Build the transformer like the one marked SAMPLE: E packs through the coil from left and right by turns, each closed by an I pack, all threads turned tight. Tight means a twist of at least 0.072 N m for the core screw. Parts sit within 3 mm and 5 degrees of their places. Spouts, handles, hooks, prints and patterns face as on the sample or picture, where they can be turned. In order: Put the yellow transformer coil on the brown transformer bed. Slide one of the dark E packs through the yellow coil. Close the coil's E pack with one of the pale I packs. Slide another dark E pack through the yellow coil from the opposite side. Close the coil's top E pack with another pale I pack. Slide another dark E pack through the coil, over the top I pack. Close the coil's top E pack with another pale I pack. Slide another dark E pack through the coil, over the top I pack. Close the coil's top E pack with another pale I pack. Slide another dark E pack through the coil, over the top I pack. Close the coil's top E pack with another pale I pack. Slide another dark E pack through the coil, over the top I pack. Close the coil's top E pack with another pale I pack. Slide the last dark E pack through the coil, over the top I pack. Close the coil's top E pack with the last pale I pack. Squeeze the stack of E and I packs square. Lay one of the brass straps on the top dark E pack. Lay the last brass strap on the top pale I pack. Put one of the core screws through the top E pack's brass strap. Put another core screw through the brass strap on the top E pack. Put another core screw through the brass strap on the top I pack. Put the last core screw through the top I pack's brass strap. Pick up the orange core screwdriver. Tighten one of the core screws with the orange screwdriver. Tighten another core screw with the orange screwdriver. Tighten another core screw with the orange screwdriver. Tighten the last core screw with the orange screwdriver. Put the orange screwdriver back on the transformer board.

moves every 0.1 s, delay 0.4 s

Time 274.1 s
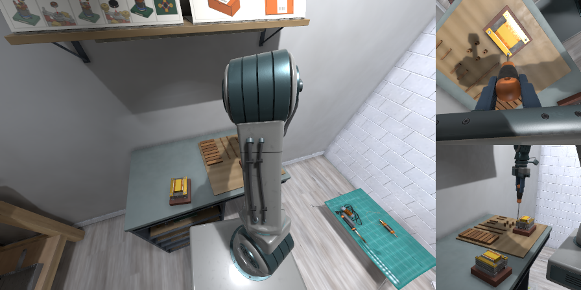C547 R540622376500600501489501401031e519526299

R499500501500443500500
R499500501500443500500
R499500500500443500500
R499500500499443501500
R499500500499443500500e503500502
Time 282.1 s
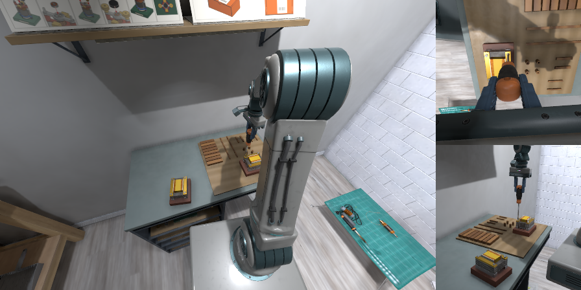C547 R540623376500600500483500599031e530525299

R500503500500559502500
R500503500500559502500
R499503500500559502500e490502503
R499503500500560501500
R498503500500560501500
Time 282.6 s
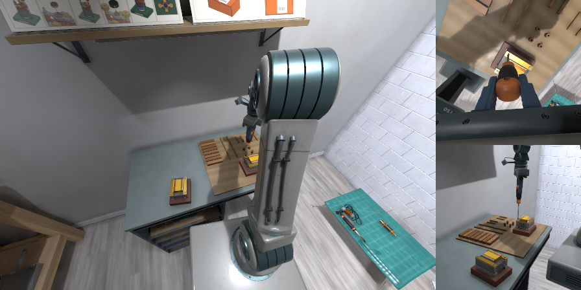C547 R540623377501600500574499568031e528525299

R499503500500560502500
R500503500501559502500
R499503500501559502500
R499503500501560501500
R499503500501560501500
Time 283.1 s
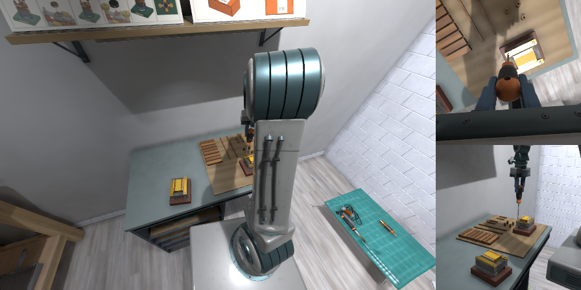C547 R540623376500600500597500475031e523526300

R499503500501556501500
R499503500501537501500
R499503501501517501500
hold
hold
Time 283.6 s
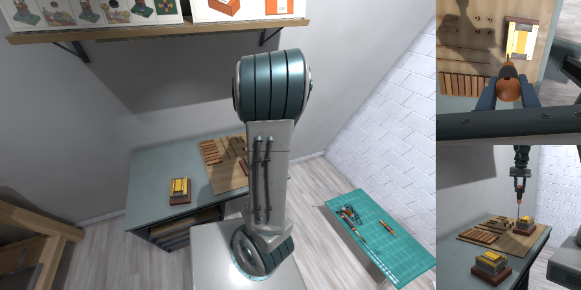C547 R540623376500600500533500406031e519527300

R500493500501501501500
R501484498501499501500
R505482487501492501500
R509491475500486501500
R511499470499483500500
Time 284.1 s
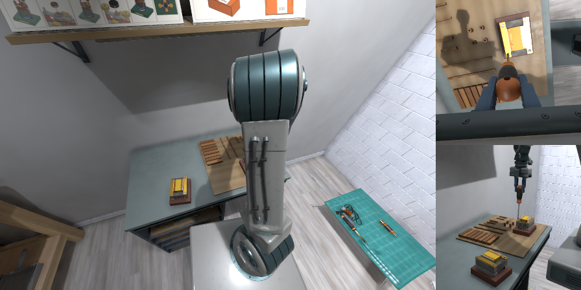C547 R540623376500600500520500402031e519527300

R510501471499483500500
R508501477500487500500
R506500484500488500500
R503500492499475500500
R501500498499458500500
